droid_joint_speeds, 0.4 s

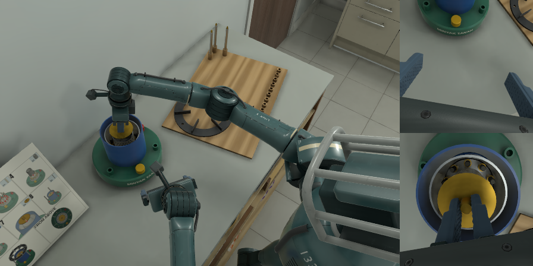R joints 96 33 -79 36 83 -95 -10, 641 -384 201, 14 4 -99, 22 -98 0, 15. L joints 103 12 -85 94 -90 58 -159, 462 -143 260, 27 -59 -76, -91 -42 0, 110. Torso joints 373. Base. Camera 358 297 1127, 2 -59 -81, -100 -6 2

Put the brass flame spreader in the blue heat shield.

[-0.05, 0.02, 0.01, 0.04, 0.00, 0.04, 0.02, 1.00, 0.00, 0.00, 0.00, 0.00, 0.00, 0.00, 0.00, 0.00, 0.000, 0.000, 0.000, 0.000]
